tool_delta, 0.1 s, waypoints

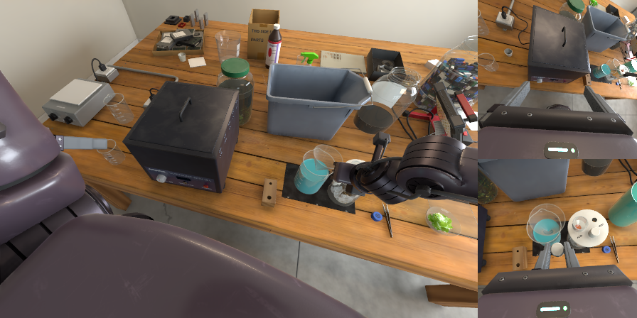R 301 486 290, 14 81 56, 97 0 -25, 26. L -325 310 258, 40 73 55, 92 -29 -28, 110. Base. Camera 729, 0 82 57, 100 0 0

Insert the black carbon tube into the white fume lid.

R522548491497500505475 L499499501500500500500 B500500500
